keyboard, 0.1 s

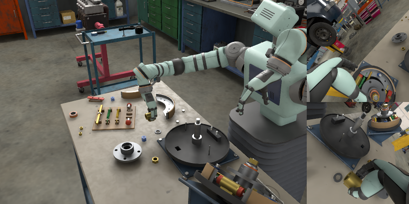R -31 714 1078, -7 98 20, 33 21 -92, 24, tips 11 21 104, 17 57 105, 4 58 105. L 277 435 691, 0 100 0, 91 0 41, 81, tips 13 10 103, 18 -89 104, 3 -90 105. Base. Camera 814, -2 51 86, 100 3 0

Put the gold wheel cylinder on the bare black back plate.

R> d5 r1 s9 e4 x15
